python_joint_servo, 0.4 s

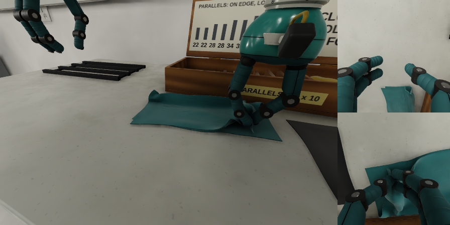R joints 100 41 -77 104 88 -84 -5, 433 -20 30, 0 3 -100, 0 100 3, 0, tips 0 -8 145, 12 4 147, -12 5 146. L joints 138 98 -119 119 -73 77 41, 407 349 136, 1 0 -100, 100 0 1, 35, tips 0 27 146, 12 -26 147, -12 -26 146. Torso joints 441. Base. Head 22 30. Camera 188 34 154, 80 32 -50, 37 -93 0
right.servo_j([1.748, 0.722, -1.340, 1.821, 1.536, -1.459, -0.094])
right.gripper.move(0.000)
right.move_thumb(0.000, -0.008, 0.145)
right.move_index(0.012, 0.004, 0.147)
right.move_middle(-0.012, 0.005, 0.146)
left.servo_j([2.409, 1.705, -2.081, 2.071, -1.281, 1.352, 0.713])
left.gripper.move(0.035)
left.move_thumb(0.000, 0.027, 0.146)
left.move_index(0.012, -0.026, 0.147)
left.move_middle(-0.012, -0.026, 0.146)
torso.move(0.441)
base.move(0.000, 0.000, 0.000)
head.move(0.384, 0.522)

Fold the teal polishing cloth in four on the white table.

right.servo_j([1.748, 0.721, -1.340, 1.821, 1.537, -1.460, -0.093])
right.gripper.move(0.023)
right.move_thumb(0.000, -0.020, 0.145)
right.move_index(0.012, 0.021, 0.146)
right.move_middle(-0.012, 0.019, 0.146)
left.gripper.move(0.036)
